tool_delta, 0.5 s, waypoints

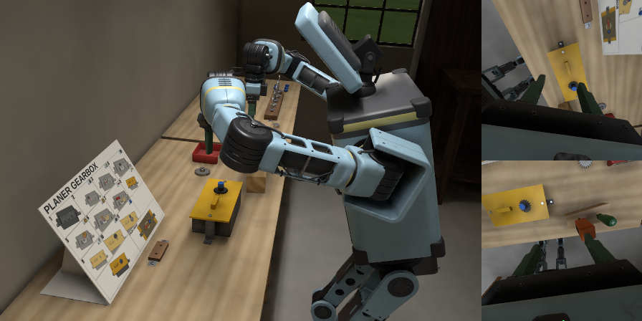R 60 502 1388, -1 100 0, 10 0 100, 84. L -44 534 1140, 0 100 -1, -75 0 66, 62. Base. Camera 815, 2 44 90, 100 -4 0

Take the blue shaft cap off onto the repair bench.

R472567530501499493500 L425557572500500456500 B499500500
